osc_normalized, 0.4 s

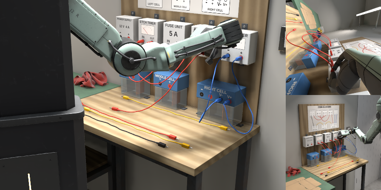R 345 -656 269, 60 -46 -66, 78 49 38, 0, tips 23 43 128, 24 69 131, 8 54 75, -13 52 68. Base. Camera -955 -41 592, 91 -26 -33, -27 -96 0

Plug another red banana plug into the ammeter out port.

[0.000, 0.000, 0.000, 0.000, 0.000, 0.000, 1.00, 0.006, 0.031, -0.022, 0.009, -0.031, -0.022, 0.000, 0.000, 0.000, 0.000, 0.000, 0.000, 0.000, 0.000, 0.000]
